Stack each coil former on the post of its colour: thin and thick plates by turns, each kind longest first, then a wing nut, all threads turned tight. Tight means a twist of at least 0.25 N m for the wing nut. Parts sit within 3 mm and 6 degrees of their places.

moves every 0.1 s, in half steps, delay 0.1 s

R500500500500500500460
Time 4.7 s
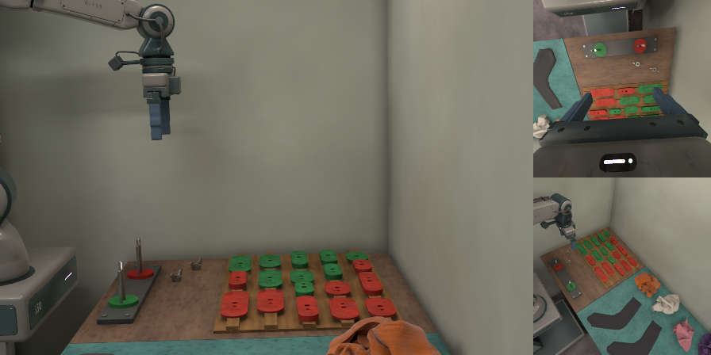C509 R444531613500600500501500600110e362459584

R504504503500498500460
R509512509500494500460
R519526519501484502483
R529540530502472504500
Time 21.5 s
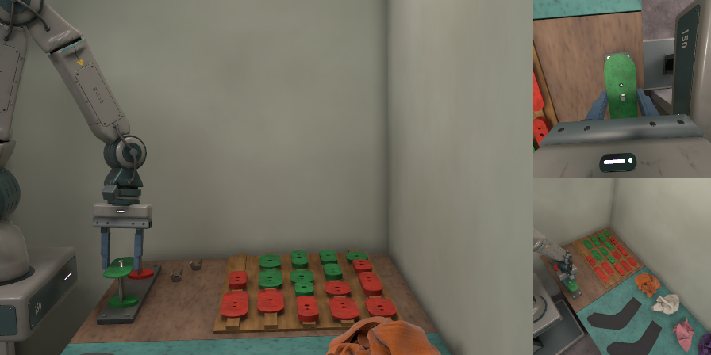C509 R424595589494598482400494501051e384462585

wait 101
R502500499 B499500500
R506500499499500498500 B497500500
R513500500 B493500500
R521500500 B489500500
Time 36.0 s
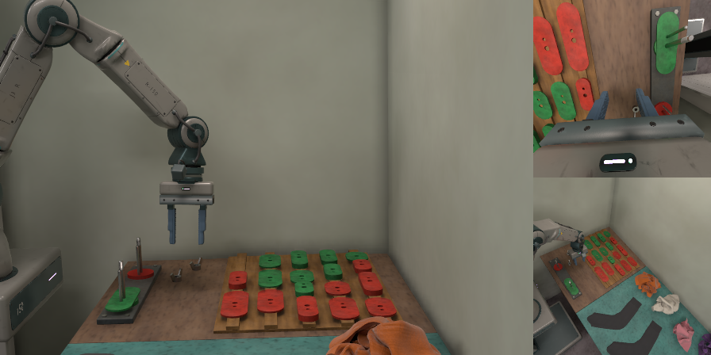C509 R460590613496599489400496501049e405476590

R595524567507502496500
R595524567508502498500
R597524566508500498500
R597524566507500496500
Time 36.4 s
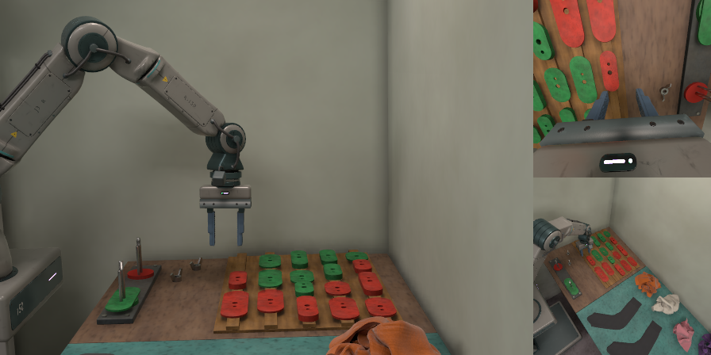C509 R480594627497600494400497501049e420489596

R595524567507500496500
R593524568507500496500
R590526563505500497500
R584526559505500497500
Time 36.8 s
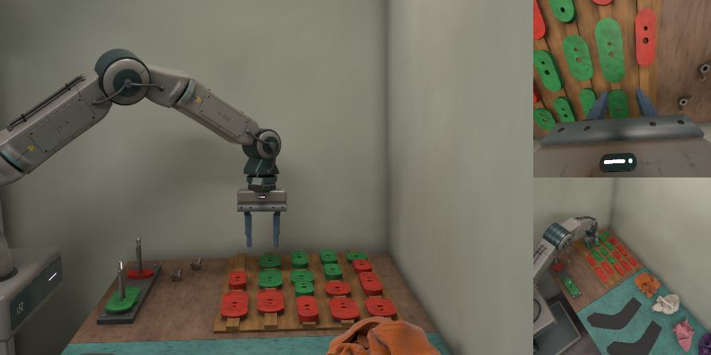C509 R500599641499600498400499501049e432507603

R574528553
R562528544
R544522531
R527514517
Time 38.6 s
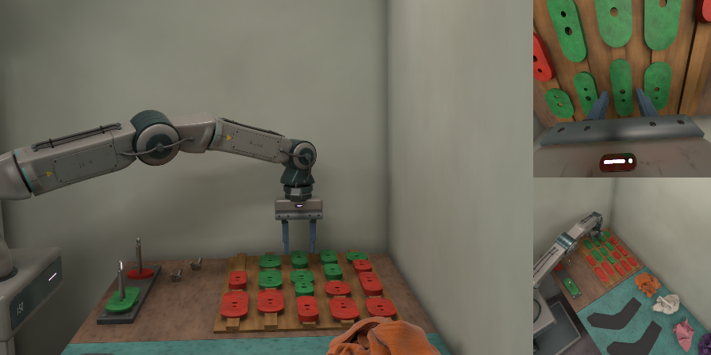C509 R516607652500600500400500502049e439532613

R498522501
R498520501
R500512500
R500506500
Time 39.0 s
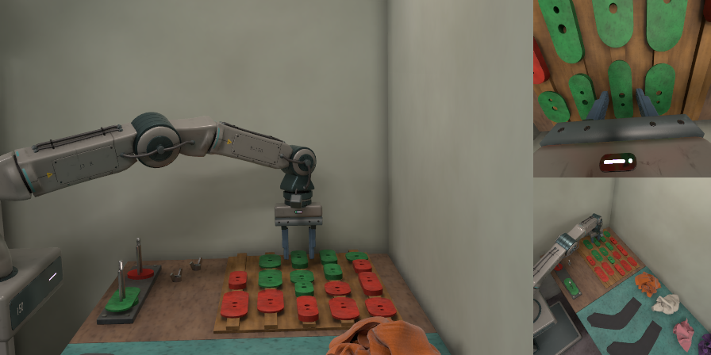C509 R516611652500600500400500501049e440533613

R500502500500500500479
hold
hold
hold
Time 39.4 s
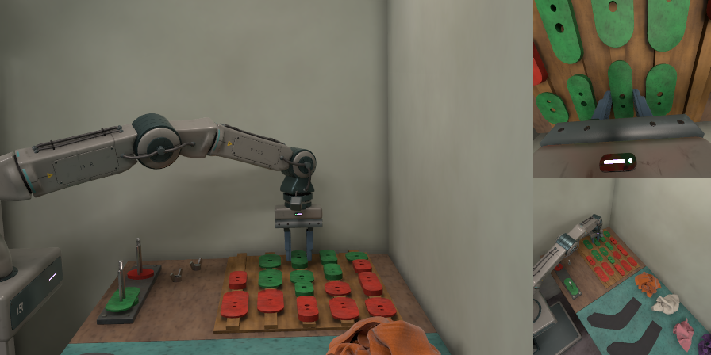C509 R516611652500600500400500501038e440534614

R500496500
R500490500
R499478498
R492460493
R484446486500502500500
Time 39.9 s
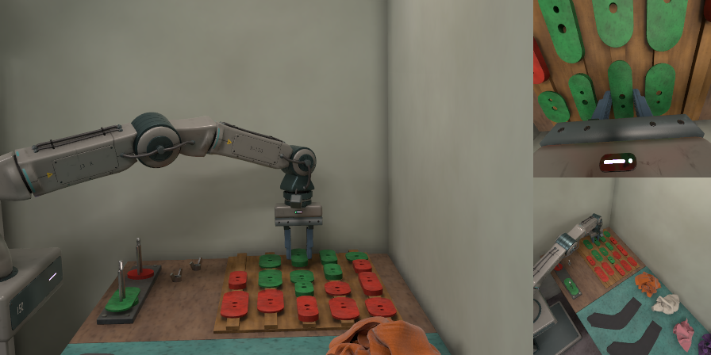C509 R516608652500600500400500501038e439530613

R465444469500514500500
R447452451500532500500
R431464439500560500500
R427474435500584500500
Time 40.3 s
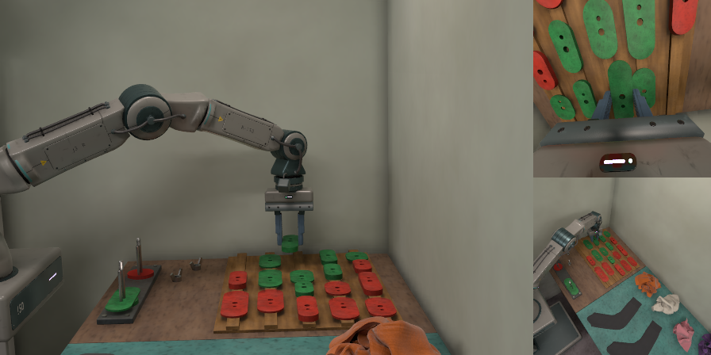C509 R508598645500600500401500516038e432508605

R430484440499596503500
R436488444499598503500
R441492450499600503500
R442490451500600500500
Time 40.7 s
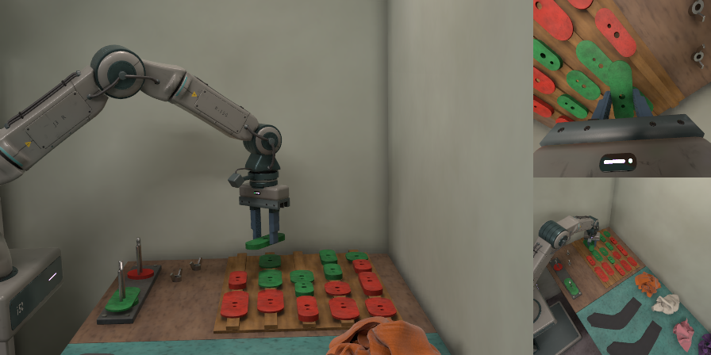C509 R494595633500600500434500575038e422492602

R445490452500600500500
R448490453498600501500
R449490455499600503500
R449490455500598500500
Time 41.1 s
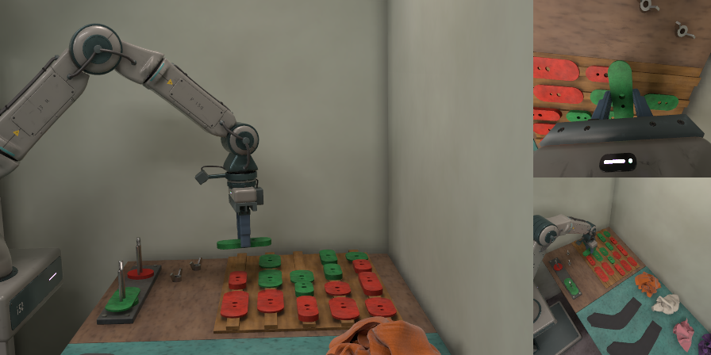C509 R482593623500600500500500600038e412483603

R446490454500598500500
R446490454500600500500
R444490450499600503500
R440488448499600503500
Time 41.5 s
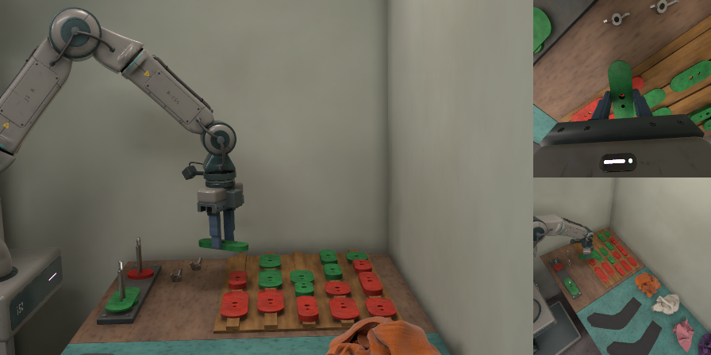C509 R471591614501600500566499575038e402476603

R435488442500598500500
R429488438500594500500
R421486433498576501500
R420486431498552501500
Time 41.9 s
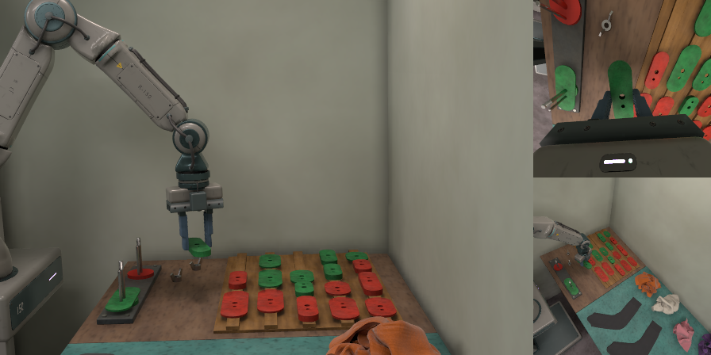C509 R456589602500600501599500516038e391469600

R430490440500526500500
R444494450
R463496465
R477498478
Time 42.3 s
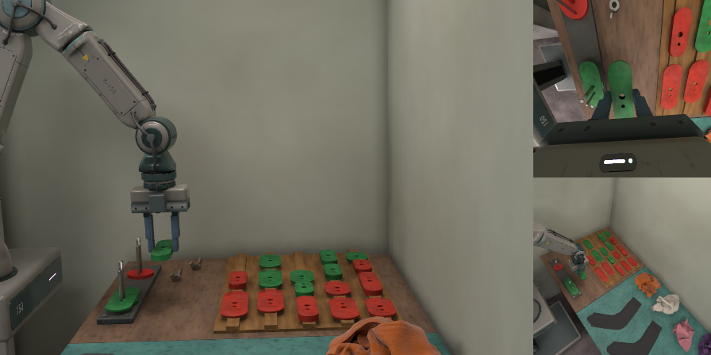C509 R443587590501600501600499499038e382465594

R488500490
R496500497
hold
hold
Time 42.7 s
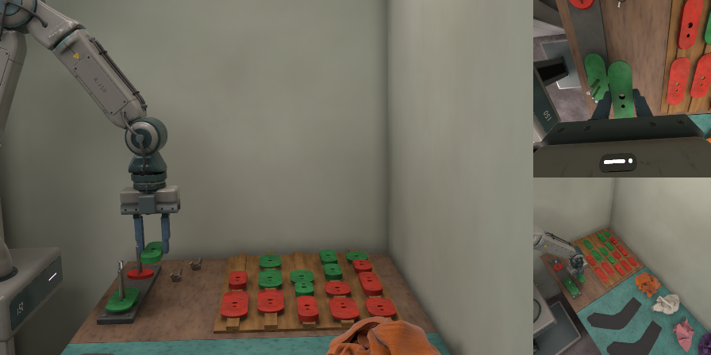C509 R441587589500600500600500500038e381464593

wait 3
R491500500
R480500501
R463500499
R450500500
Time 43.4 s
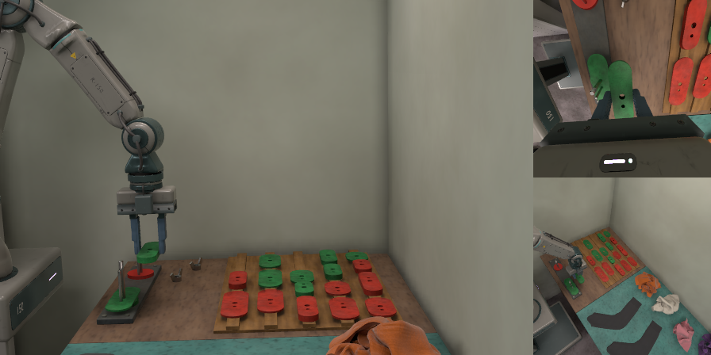C509 R437587589500600500600500500038e378463592

R439502501
R441502500
R455502501499502503500
R472502499
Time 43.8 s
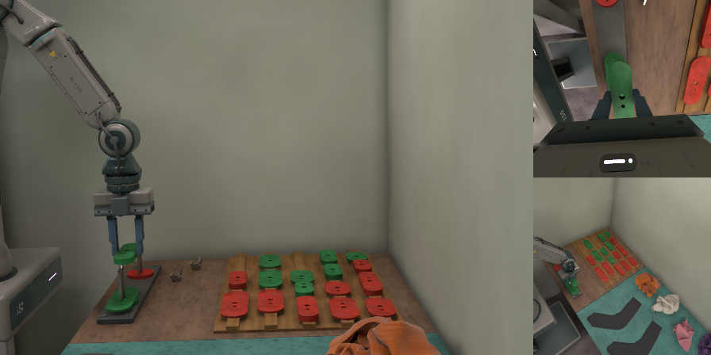C509 R425588589500600500600500499038e370461589

R487506500500500500500
R496508500
R500510500
R502512499
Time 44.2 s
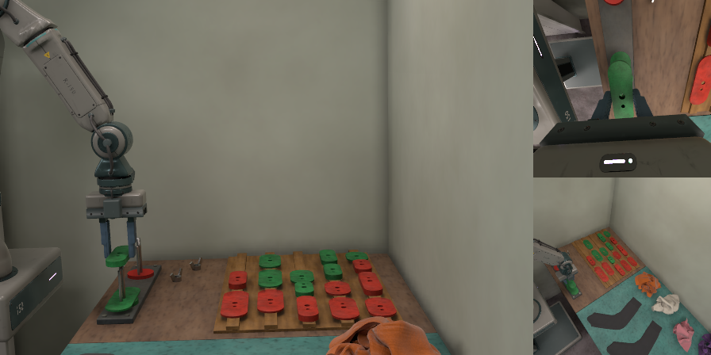C509 R424589589500600500600500499038e370461589

R500508500
hold
hold
hold
R500506500
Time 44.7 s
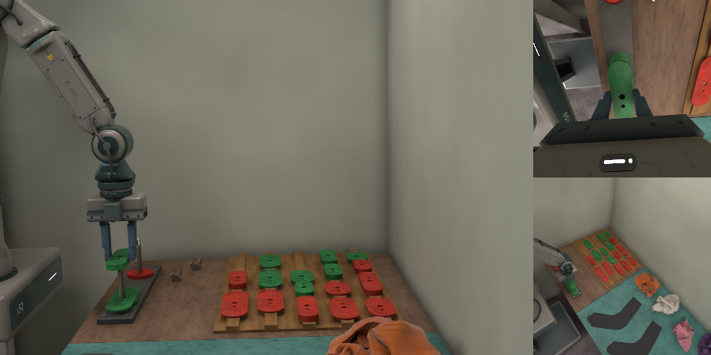C509 R424590589500600500600500499038e371461589

R500516500
R500532500
R502544499
R499552498
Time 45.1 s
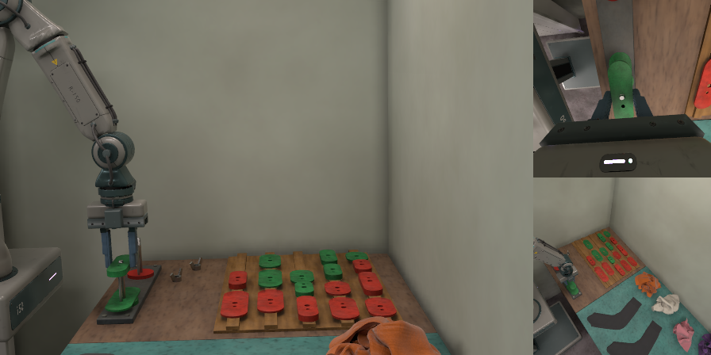C509 R424596589500600500600500500038e377463592

R499552498
R499548498
R500544500
R499532498
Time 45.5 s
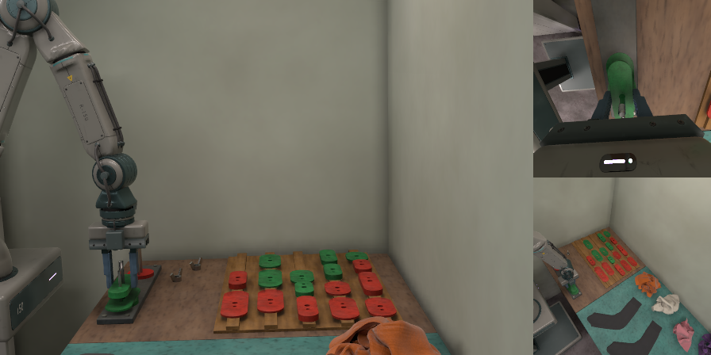C509 R424607589500600500600500499038e389467595

R500520500
R500508500
hold
hold
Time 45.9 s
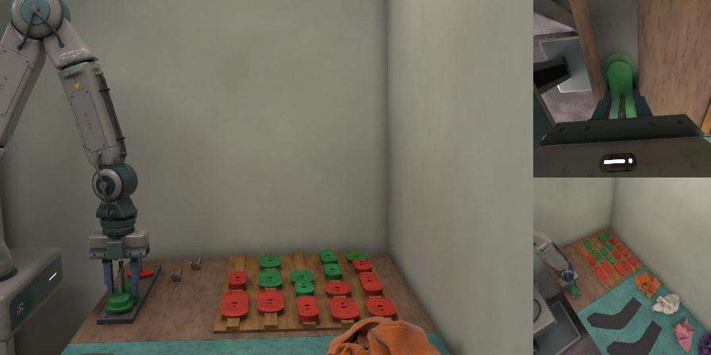C509 R424609589500600500600500500038e392469595

R499502498498500501510
hold
R500500500
hold
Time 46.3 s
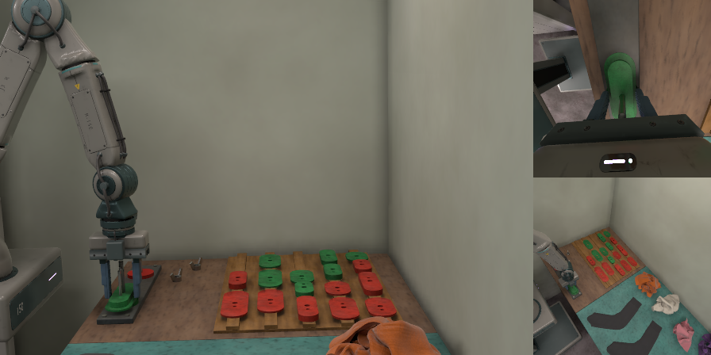C509 R424609589500600500600500499048e392469596

R500494500
R500484500
R500464500
R500440500
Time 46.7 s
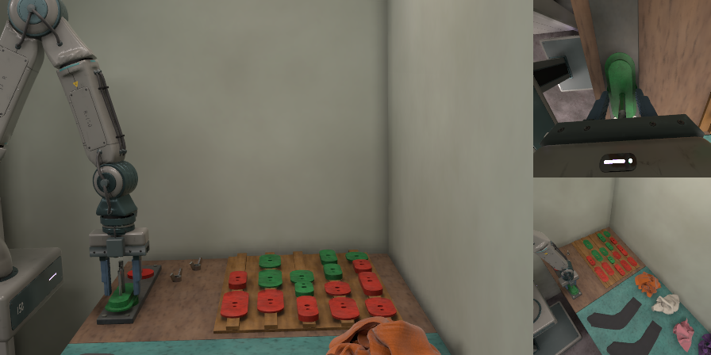C509 R424606589500600500600500500048e388467596

R501420502
R503410501
R523422508
R555446523
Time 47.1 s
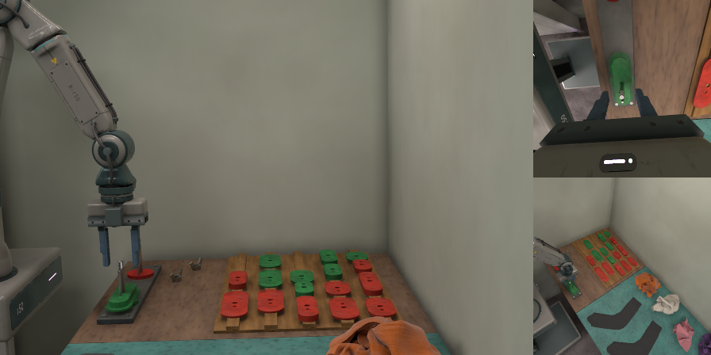C509 R425589590500600500600500499048e371461590

R589474539500500500513
R606500545
R609520546
R610530548
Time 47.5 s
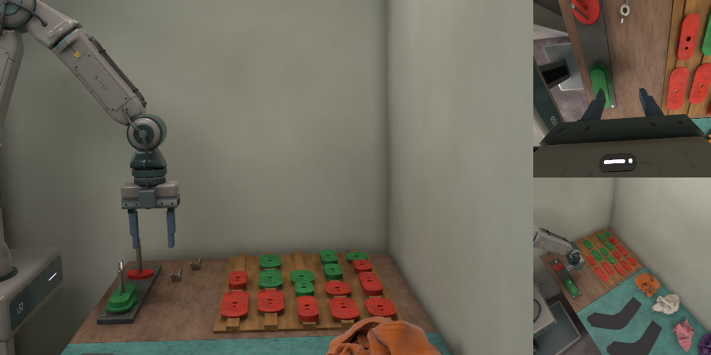C509 R445587598500600499600500499061e384466599

R610534548502502499500
R609534546
R608536545
R608536545
